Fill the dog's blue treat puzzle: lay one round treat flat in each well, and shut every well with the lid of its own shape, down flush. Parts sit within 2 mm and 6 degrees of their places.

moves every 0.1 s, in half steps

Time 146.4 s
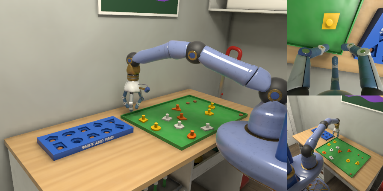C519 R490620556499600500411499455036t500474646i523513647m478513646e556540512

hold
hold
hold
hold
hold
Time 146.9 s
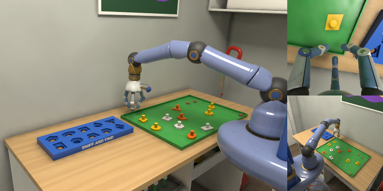C519 R492620558499600500411499455036t500474646i523513647m478513646e558540514

hold
R510502507
R520502514
R536500526
R549500536
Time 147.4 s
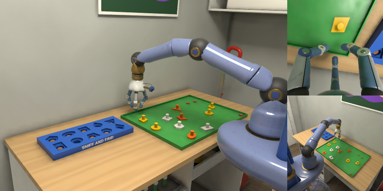C519 R497620562499600500411499455036t500474646i523513647m478513646e560537515

R563502547
R576502557500500497500
R585500562
R586500563
R590500565
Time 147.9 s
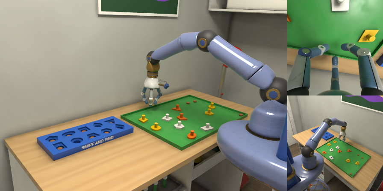C519 R518620577500600500411500455036t500474646i523513647m478513646e569529522

R590502565
R590502565
R589502566
R588502565e536494529
R589502566e535498530
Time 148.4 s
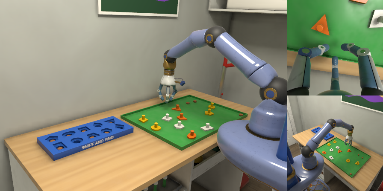C519 R542620594500600500411500455036t500474646i523513647m478513646e580525531

R589502566e539502532
R590502565
R590502565
R589502563
R580504558
